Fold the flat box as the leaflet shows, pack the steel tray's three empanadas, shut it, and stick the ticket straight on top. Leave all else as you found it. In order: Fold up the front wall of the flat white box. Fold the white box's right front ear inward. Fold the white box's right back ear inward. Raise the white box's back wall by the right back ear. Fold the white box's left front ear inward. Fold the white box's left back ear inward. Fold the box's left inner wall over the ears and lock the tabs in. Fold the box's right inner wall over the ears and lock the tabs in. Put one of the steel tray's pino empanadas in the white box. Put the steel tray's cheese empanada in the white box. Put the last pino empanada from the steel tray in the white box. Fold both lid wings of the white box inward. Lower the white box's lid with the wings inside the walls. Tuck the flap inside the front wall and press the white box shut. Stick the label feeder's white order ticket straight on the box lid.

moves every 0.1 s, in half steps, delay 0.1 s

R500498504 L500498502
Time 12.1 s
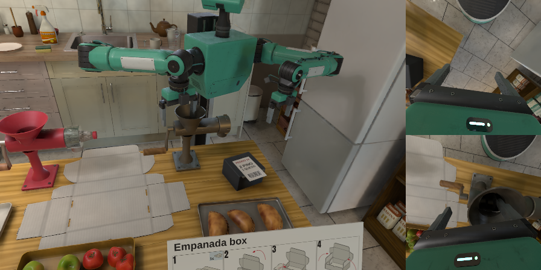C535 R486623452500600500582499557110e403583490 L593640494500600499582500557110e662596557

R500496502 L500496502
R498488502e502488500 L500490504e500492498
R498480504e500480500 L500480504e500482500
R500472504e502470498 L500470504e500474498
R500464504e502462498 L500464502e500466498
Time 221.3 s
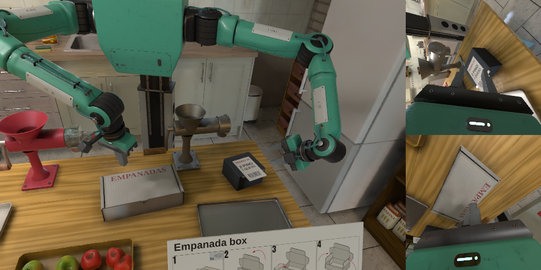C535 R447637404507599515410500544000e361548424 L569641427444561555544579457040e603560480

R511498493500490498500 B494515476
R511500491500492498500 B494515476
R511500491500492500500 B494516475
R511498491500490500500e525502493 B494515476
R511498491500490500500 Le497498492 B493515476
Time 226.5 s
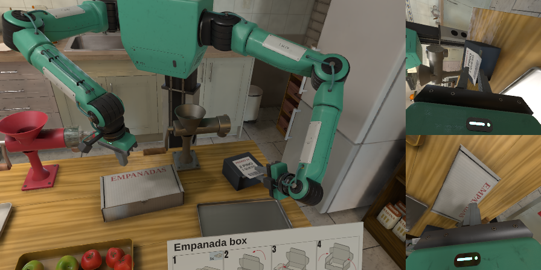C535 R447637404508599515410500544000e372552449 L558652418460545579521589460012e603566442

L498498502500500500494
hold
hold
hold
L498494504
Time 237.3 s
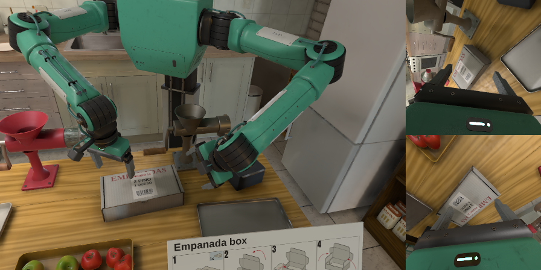C535 R444632391505599513406500533100e378552447 L504630393459576551547565441100e588552426

hold
hold
hold
L498498504
L499498506
L499498506
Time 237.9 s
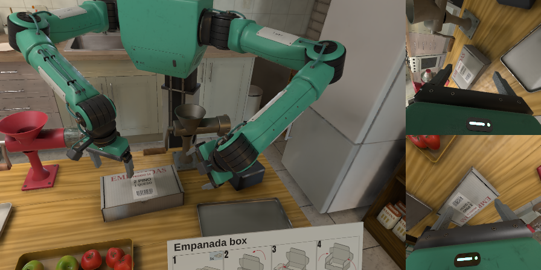C535 R444632391504599513406500533100e377552447 L504630394459576551547565441100e588552426

hold
hold
hold
hold
hold
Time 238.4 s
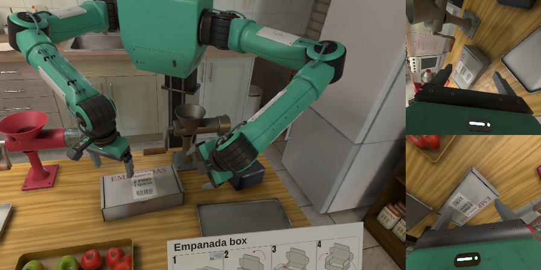C535 R444632391504599513406500533100e377552447 L504630394459576551547565441100e589552426

hold
hold
hold
hold
hold
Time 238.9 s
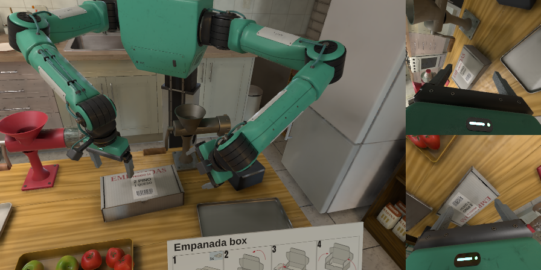C535 R444632391504599513406500533100e377552447 L504630394459576551547565441100e589552426

done
